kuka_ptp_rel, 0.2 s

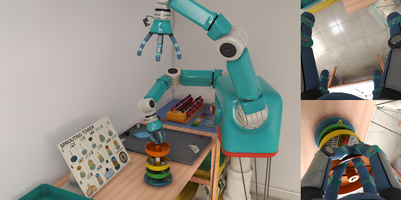R joints 92 26 -92 78 118 -75 -59, 415 -23 187, -32 10 -94, -49 84 26, 0, tips 0 -7 121, 8 0 122, 0 5 122, -5 0 122. L joints 161 52 -145 49 -29 116 -81, 394 334 716, 9 0 -100, 0 -100 0, 126, tips 0 73 123, 73 0 123, 0 -73 123, -73 0 123. Torso joints 524. Base. Camera 327 1466 916, 9 -95 -31, -100 -8 -2

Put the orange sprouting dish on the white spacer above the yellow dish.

R: PTP_REL {A1 -0.61, A2 -0.18, A3 -0.20, A4 -0.12, A5 -0.50, A6 0.40, A7 -0.12}
R: SET_ring({ring_x -0.2, ring_y 0.0, ring_z -1.8})
L: PTP_REL {A1 0.07, A2 0.03, A3 -0.01, A4 0.08, A5 0.00, A6 -0.01, A7 0.03}
